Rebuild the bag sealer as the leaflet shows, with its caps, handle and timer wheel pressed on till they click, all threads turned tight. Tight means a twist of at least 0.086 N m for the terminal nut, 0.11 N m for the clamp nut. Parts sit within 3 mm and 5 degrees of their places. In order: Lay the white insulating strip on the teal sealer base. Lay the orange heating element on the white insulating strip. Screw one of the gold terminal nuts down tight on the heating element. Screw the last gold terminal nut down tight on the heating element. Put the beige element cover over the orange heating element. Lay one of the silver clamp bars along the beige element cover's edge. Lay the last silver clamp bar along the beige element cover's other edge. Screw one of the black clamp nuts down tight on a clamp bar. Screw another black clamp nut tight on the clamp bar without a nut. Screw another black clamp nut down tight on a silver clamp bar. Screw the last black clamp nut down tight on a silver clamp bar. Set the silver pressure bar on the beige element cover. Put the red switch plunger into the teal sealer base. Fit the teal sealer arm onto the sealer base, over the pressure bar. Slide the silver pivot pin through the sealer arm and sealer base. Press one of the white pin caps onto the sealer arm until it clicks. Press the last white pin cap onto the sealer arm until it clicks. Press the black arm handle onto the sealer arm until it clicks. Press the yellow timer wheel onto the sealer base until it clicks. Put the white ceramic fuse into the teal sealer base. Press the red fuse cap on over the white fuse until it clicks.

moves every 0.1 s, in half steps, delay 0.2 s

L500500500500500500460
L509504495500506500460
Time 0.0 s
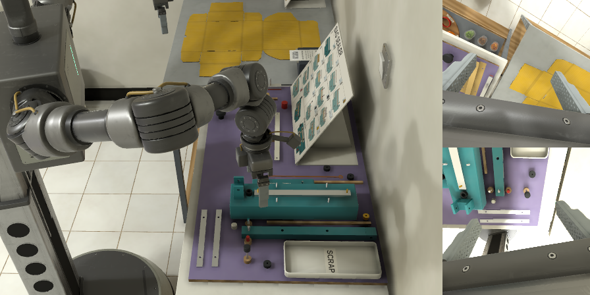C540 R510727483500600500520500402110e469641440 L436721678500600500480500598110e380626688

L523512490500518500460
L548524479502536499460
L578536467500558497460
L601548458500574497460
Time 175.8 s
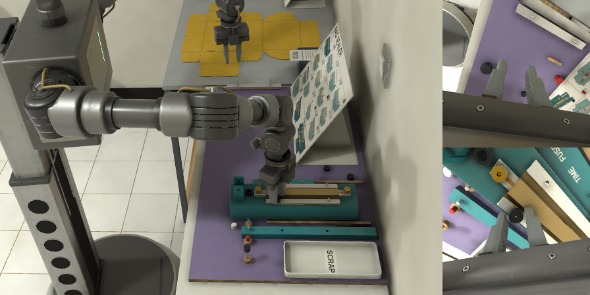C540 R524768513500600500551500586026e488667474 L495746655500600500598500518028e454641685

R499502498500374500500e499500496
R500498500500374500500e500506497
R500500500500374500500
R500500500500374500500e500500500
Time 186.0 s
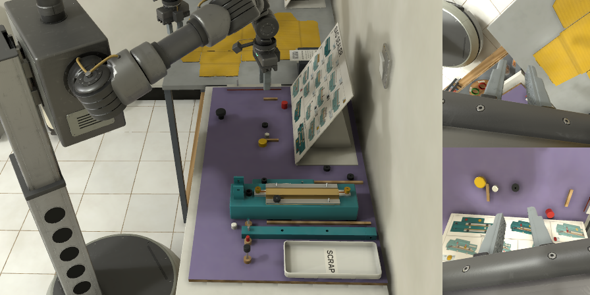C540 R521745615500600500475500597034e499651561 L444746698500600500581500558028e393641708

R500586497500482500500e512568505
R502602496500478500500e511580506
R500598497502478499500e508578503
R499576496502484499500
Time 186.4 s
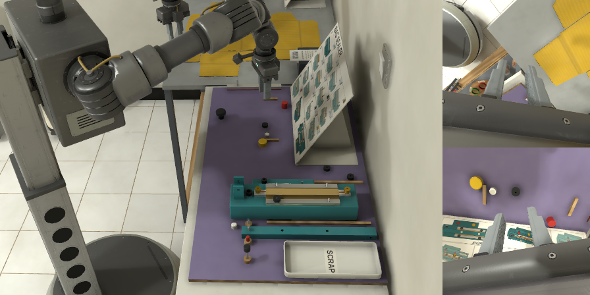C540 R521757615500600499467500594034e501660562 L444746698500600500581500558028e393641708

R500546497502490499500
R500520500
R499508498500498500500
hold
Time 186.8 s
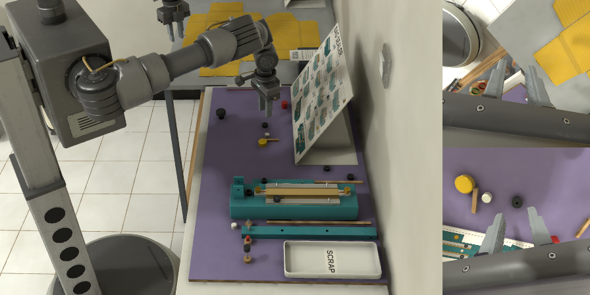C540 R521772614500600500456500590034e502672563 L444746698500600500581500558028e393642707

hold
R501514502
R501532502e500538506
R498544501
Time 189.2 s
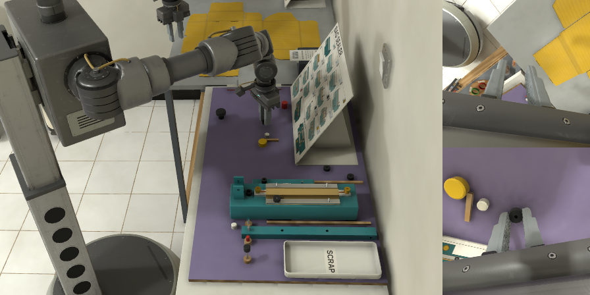C540 R521779612500600500449500586020e503678561 L444747698500600500581500558028e393641708

R506474373498416501500e540460378
R506472373498416501500e530468382
R506474376498416501500e523480374
R508474374498414501500e515486371
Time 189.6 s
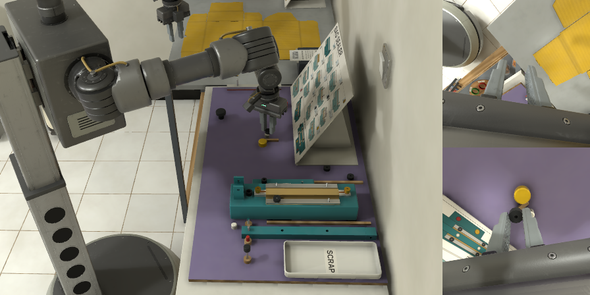C540 R522773589501600500413501548020e512668539 L444746698500600500581500558028e393642707

R506476373498414501500e505484371
R506476376498414501500e496488374
R506474376500414500500e488492376
R507474377500416500500e479502372
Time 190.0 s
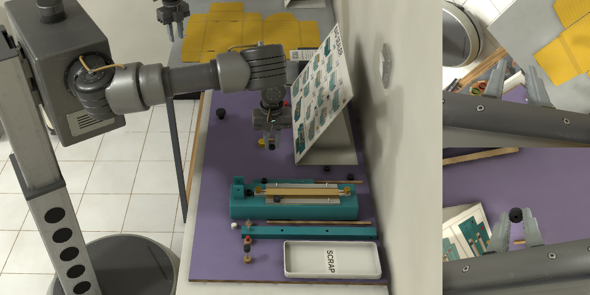C540 R524767563500600500400500490020e515664513 L444747698500600500581500558028e393642708

R506476381498418501500e473502380
R505480393498426501500e469494400
R504484419498444501500e474490430
R502490451499464498500
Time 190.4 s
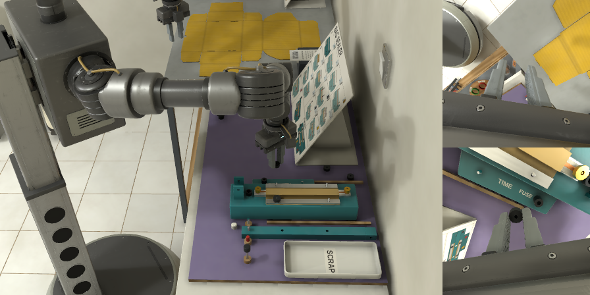C540 R525762538500600501423501436020e511664486 L444746698500600500581500558028e393641708

R502494477499482498500
R501498492
hold
hold
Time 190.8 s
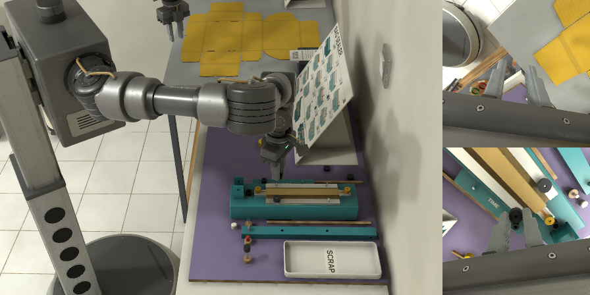C540 R526760526501600500445501416020e507662475 L444746698500600500581500558028e393641708

hold
R495512504498486501500
R491524508498472501500
R492526509500474500500
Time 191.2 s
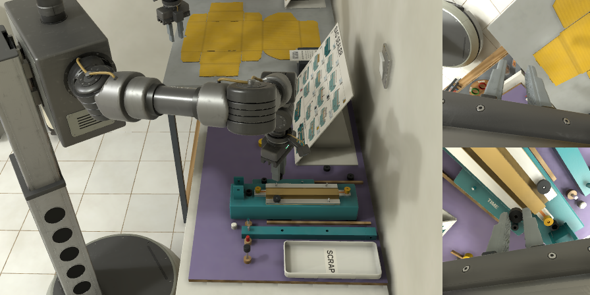C540 R526760526501600500446500416019e507662475 L444746698500600500581500558028e393641708

R497520505502486499500
R498516501
R499514498500498500500
R499514498
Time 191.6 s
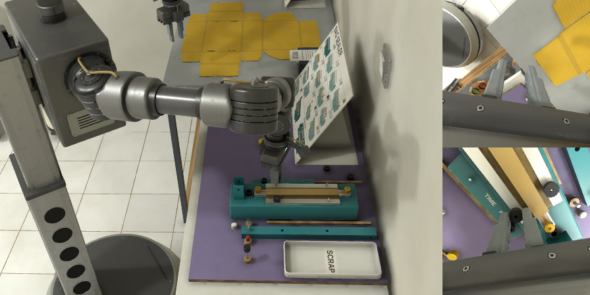C540 R524765527500600500459500409019e508664477 L444747698500600500581500558028e393641708

R500516500
hold
R500504500
hold
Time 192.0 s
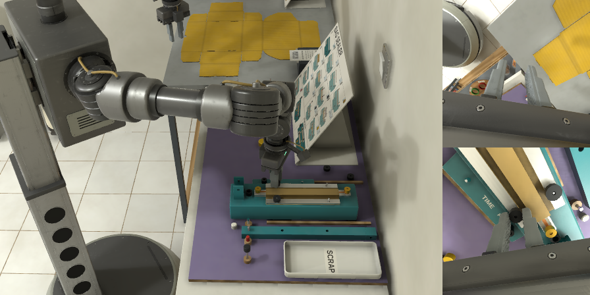C540 R524768527500600500460500408019e509666478 L444746698500600500581500558028e393641708

hold
R500502500500550500500
R500502500500600500500e498524489
R501502502500624500500
R501502502500626500500
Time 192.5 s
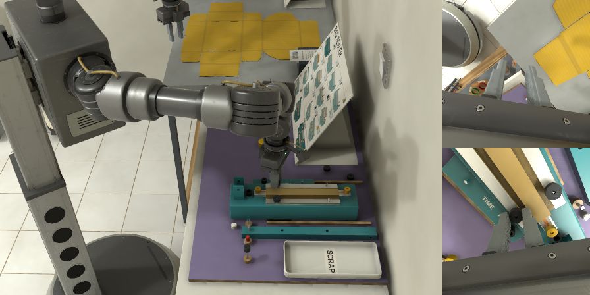C540 R524768527500600500449500414019e509667478 L444746698500600500581500558028e393641708

R501502502502626499500
R503502500502628499500
R502502499500628500500e499506496
R502502499500628500500e500498500
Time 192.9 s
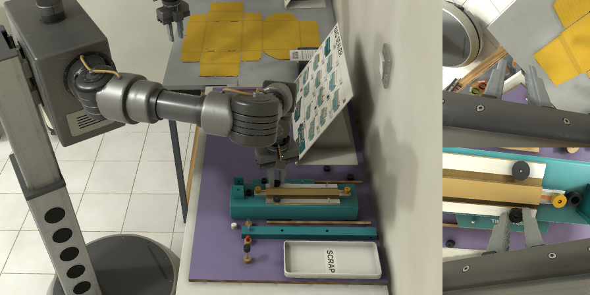C540 R524768527500600500401500484019e508671476 L444746698500600500581500558028e394641708

R502502499500628500500
R502502499500628500500
R502502499500626500500e499508496
R502502499500624500500
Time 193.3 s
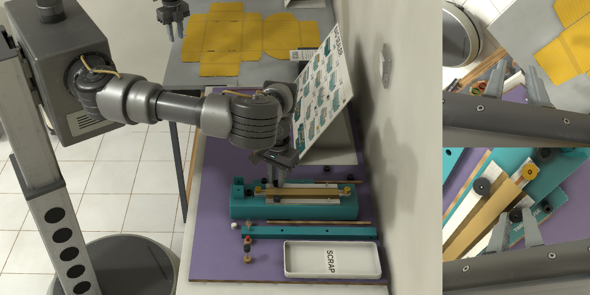C540 R525768527500600500427500568019e508672475 L444746698500600500581500558028e393641708

R502502499500626500500
R502502499500628500500e499508496
R500502497500626500500
R499502498500626500500
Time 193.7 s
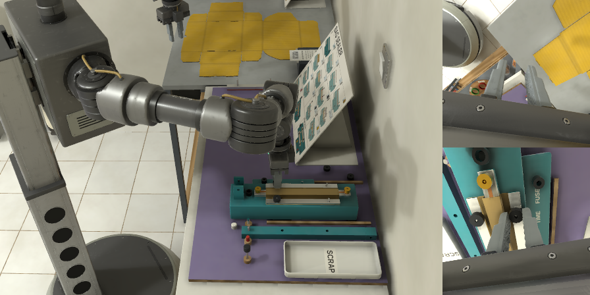C540 R525768527500600500507500600019e508674475 L444746698500600500581500558028e393641708

R499502498500626500500
R499502498500626500500e500506497
R499502498500626500500
R499502498500626500500e501502502 Le500502500
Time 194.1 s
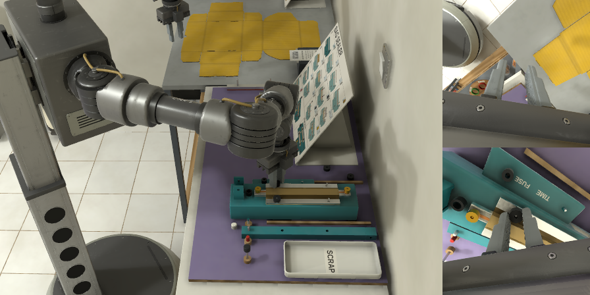C540 R525768527500600500582500557019e507676474 L444746698500600500581500558028e394641708

R499502498500628500500
R500502500500626500500e501502502
R500500500500626500500e503492503
R500500500500626500500
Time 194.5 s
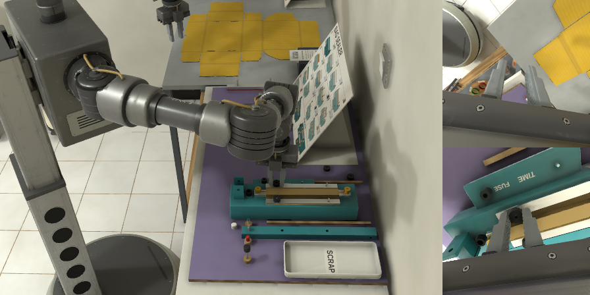C540 R524768527500600500596500471019e507677473 L444746698500600500581500558028e393641708

R500500500500626500500e501498504 Le499500498
R500500500500618500500
R500500500500576500500
R500500500500532500500
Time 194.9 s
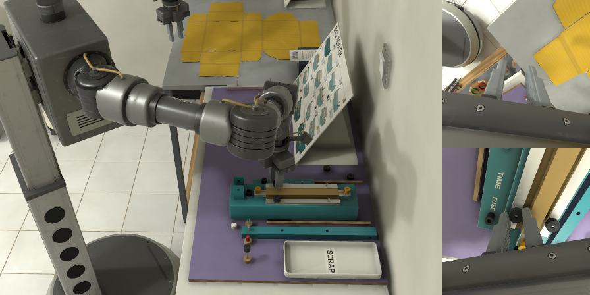C540 R524768527500600500537500407019e507676474 L444746698500600500581500558028e394641708

hold
hold
R500500500500500500510
R500500500500500500507
